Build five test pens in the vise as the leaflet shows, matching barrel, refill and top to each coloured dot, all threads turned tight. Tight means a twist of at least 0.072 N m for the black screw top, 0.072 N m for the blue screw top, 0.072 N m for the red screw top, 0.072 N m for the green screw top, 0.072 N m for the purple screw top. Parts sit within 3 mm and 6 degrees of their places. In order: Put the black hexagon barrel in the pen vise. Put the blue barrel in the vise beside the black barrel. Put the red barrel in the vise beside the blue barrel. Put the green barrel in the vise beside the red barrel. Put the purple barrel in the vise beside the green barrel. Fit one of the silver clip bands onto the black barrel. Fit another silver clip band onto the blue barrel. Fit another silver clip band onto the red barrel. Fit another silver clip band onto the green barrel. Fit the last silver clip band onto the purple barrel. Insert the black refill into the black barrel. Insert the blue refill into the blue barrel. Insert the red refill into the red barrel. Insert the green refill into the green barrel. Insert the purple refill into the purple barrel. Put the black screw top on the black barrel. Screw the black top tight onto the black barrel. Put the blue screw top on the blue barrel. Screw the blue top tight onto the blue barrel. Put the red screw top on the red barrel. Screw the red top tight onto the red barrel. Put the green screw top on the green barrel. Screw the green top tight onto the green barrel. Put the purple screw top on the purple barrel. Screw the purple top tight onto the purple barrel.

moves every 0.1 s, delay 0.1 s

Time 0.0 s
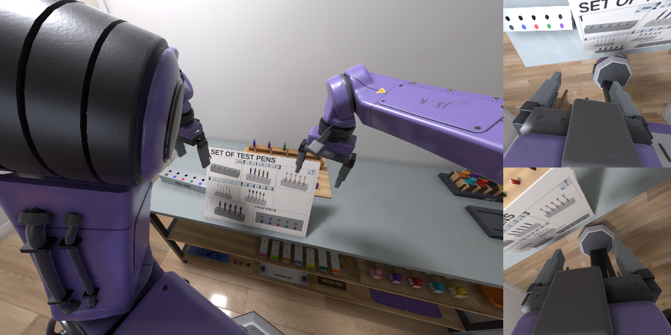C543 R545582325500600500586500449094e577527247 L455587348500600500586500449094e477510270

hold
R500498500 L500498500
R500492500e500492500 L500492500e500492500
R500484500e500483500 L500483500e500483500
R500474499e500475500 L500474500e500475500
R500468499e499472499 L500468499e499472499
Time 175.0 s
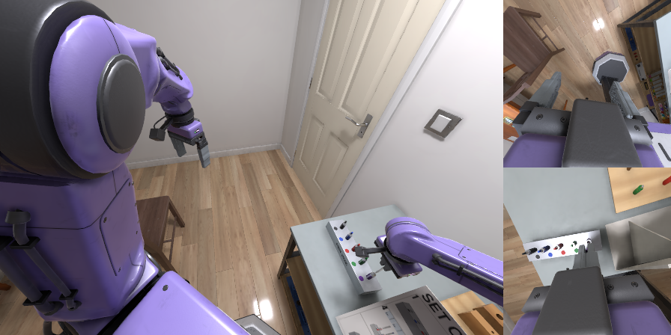C543 R606647289531595504512500401004e625563219 L455587348500600500586500449094e471507269

R500542500e500520510
R500541500e500521509
R500535499
R500522499
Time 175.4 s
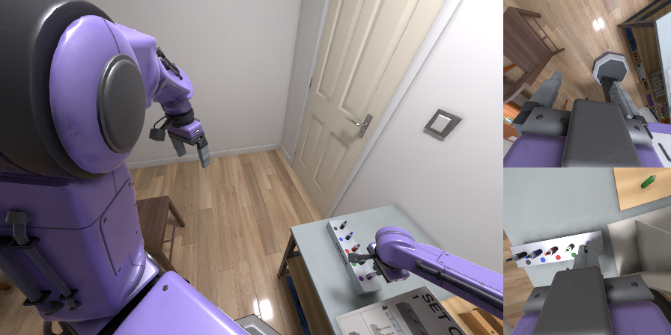C543 R606660289532595503512500401004e624570222 L455587348500600500586500449094e471507269

hold
R500502500
hold
hold
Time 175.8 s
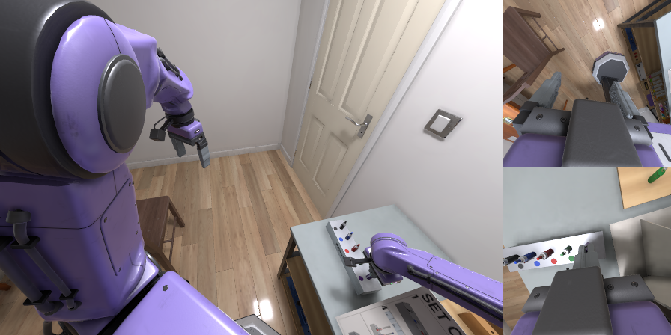C543 R607664289532595504512500401004e625571223 L455587348500600500586500449094e471507270

hold
R500501500500500501528
hold
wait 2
R499501500
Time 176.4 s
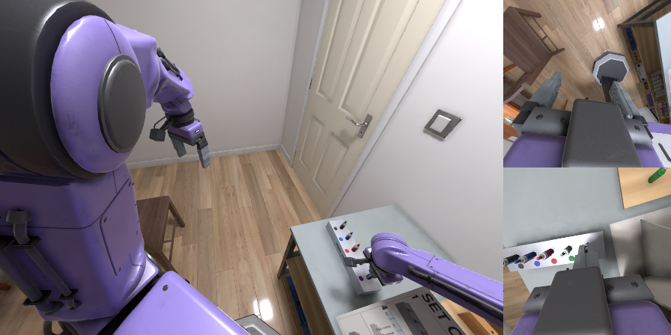C543 R607664289531595504512500401021e625571223 L455587348500600500586500449094e471507270

hold
hold
hold
hold
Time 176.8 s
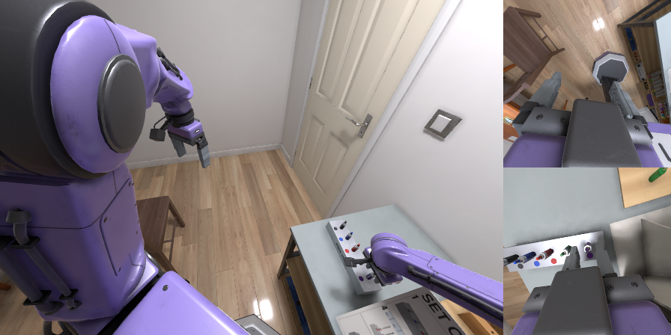C543 R606664289531595504512500401032e624571223 L455587348500600500586500449094e471507269

hold
Re501507498
Re503519493
Re504530488
Re505539484 Le500500500
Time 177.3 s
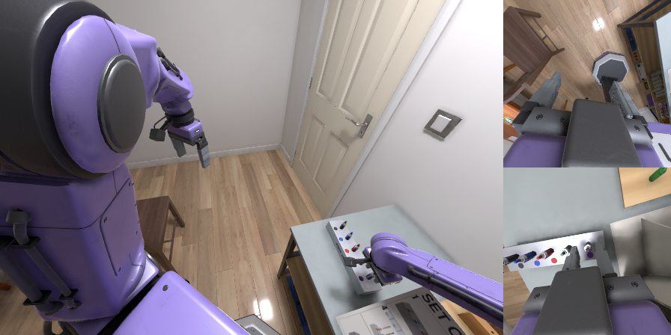C543 R606664289531595504512500401032e625573222 L455587348500600500586500449094e471507269

R500500500e505549479
Re503555477
Re499541483
Re496538487
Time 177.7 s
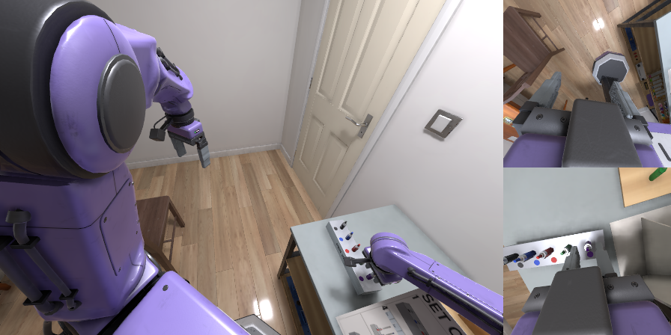C543 R606664289531595504512500401032e626588216 L455587348500600500586500449094e471507269

Re495535488
Re494530491
hold
hold
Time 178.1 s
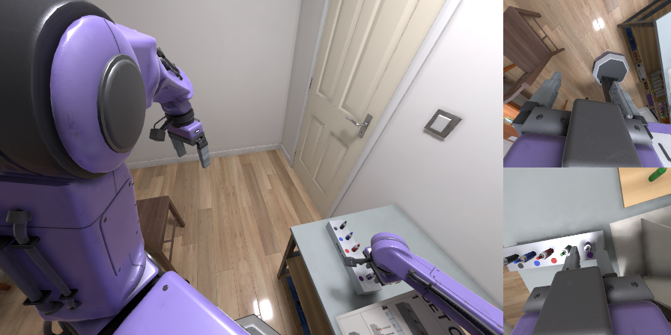C543 R606664289531595504512500401032e624598212 L455587348500600500586500449094e471507269

hold
hold
R500486500
R500472500e503491499
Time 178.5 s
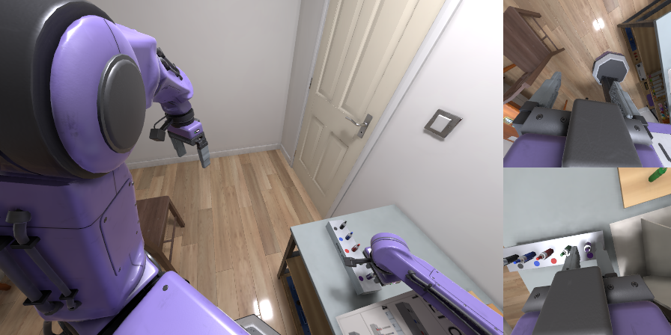C543 R606664289531595504512500401032e624598212 L455587348500600500586500449094e471507269

R501453500e505483499
R500442500e505478501
R500434500e505472504
R500431500e505469504
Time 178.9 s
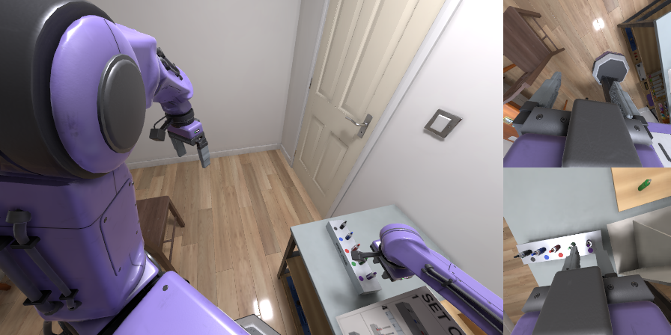C543 R606646289531595504512501401032e626592211 L455587348500600500586500449094e471507270

R500431500e504468505
R501432498499500500500e503467504
R507438488499496501500e505470488
R514447475499491502500e506477470
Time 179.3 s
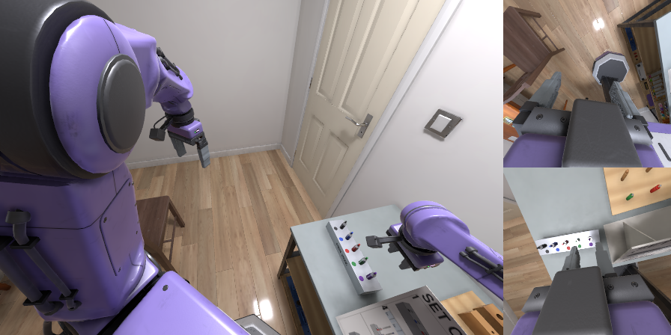C543 R607624288531595504513500401032e628581211 L455587348500600500586500449094e471507269

R523464460498485504500e506488449
R528481450498480505500e503497432
R532494443497478505500
R533499441497477505500
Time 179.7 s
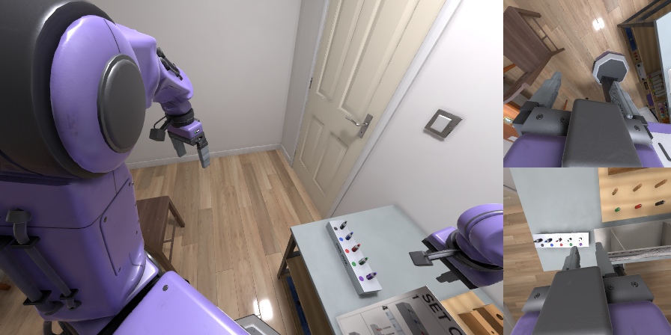C543 R615614274525596509533500405032e629578192 L455586348500600500586500449094e471507269

R533499440497477505500
R533499440497477505500
R533499440497477505500e468484429
R533499440496477505500e466484436
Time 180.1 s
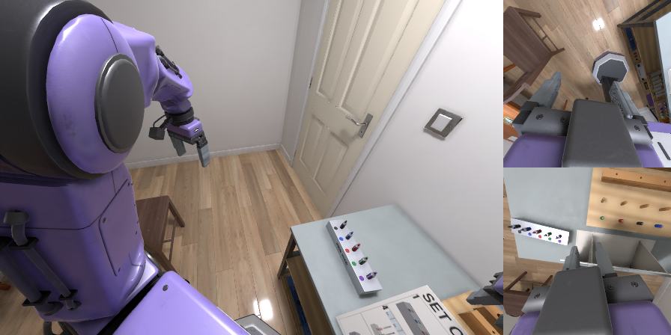C543 R626614254517598512557500418032e622575165 L455586348500600500586500449094e471507269

R533500440496477505500e464484445
R533500440495476504500
R533500440495476504500
R532499440495476503500
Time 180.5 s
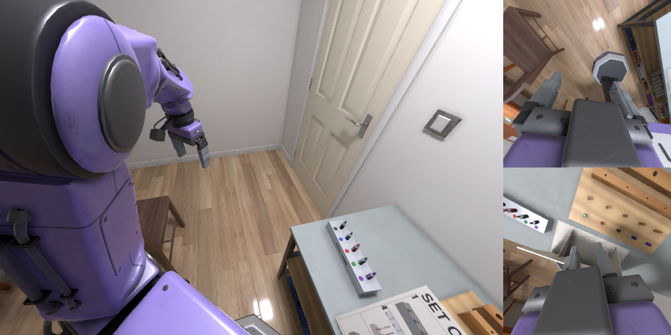C543 R637614234509599511577500436032e610571148 L455587348500600500586500449094e471507270

R533500439495477503500
R532503440495477502500
R530516446494478502500
R525532455495479502500
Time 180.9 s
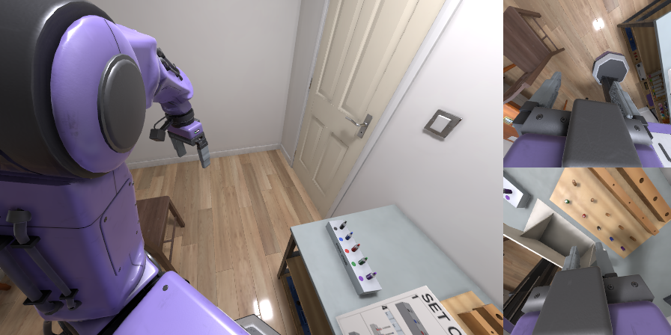C543 R648615214503600507591500458032e601572140 L455587348500600500586500449094e471507270

R516550470495484501500
R509561484497488501500
R503566494497491500500
R500568499498493500500
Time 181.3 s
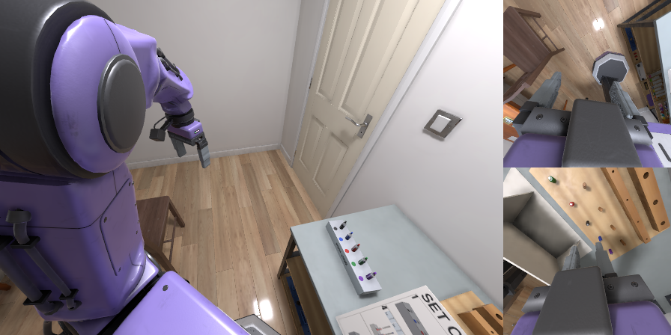C543 R652634206500600503596501474032e600575139 L455587348500600500586500449094e471507270

R499569500498493499500
R499569501498493499500
R500568501499493499500
R500565501499494500500
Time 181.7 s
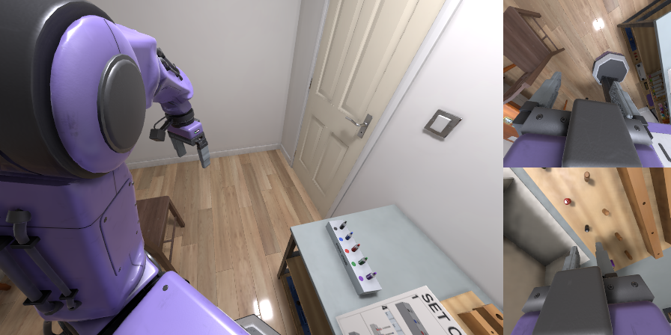C543 R652657206500600501598500482032e603577142 L455587348500600500586500449094e471507270

R500555500499495500500
R499542501499496500500
R499525501
hold
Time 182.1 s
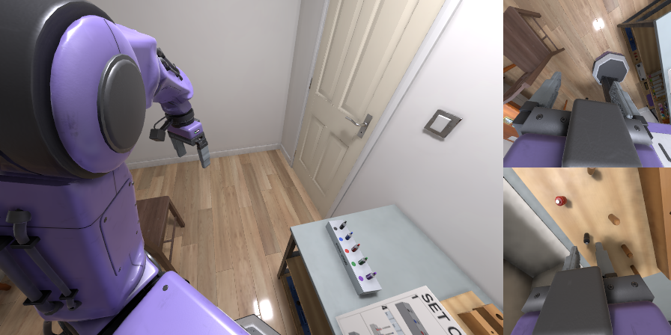C543 R652673206499600500599501487032e608579146 L455587348500600500586500449094e471507269

hold
R500500500500500499500
hold
R500500500
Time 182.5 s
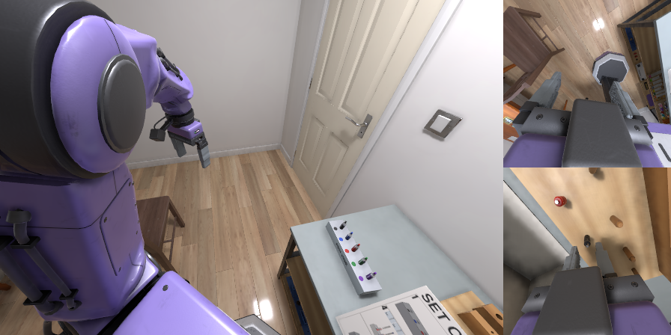C543 R652673206500600500599500487032e609579147 L455587348500600500586500449094e471507270

hold
R500505500
R500515500
R500524500
R500527501
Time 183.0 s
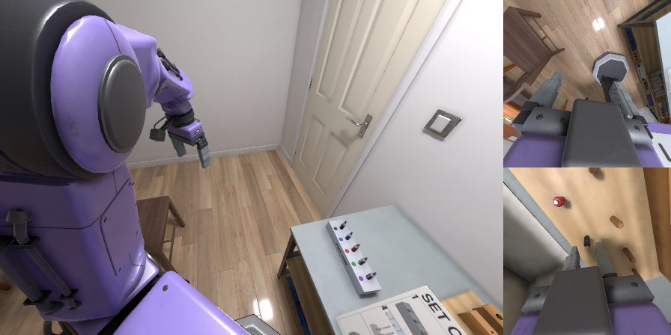C543 R652676206500600500599500487032e610579148 L455587348500600500586500449094e471507270

R500522501
R500513501
hold
hold
